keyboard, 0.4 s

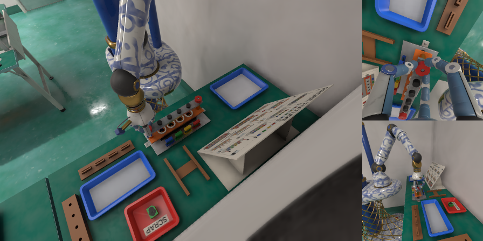R -162 560 317, 0 100 1, -40 0 92, 24, tips 0 -20 146, 20 2 145, -13 17 145. Base. Camera 678, -5 85 53, 100 5 0

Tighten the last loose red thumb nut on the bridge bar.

> r10 z6 thumb 0 -6 2 index 8 1 2 middle -6 7 1
